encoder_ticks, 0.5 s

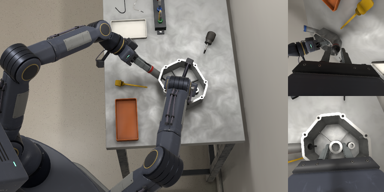R joints 0 46 20 75 -40 45 8, 646 -91 830, 38 18 -91, 42 -91 0, 41. L joints -22 37 -23 84 46 50 141, 591 50 899, 29 -64 -71, 33 76 -56, 33. Torso joints 369. Camera 44 -463 2459, 27 26 -93, 67 -74 -1
2045,2577,2277,2902,1597,2565,2134,41,1797,2465,1781,3004,2569,2617,3656,33,369

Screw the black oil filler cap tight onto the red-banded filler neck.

2046,2577,2278,2901,1597,2565,2133,26,1794,2465,1777,3004,2571,2615,3680,0,369
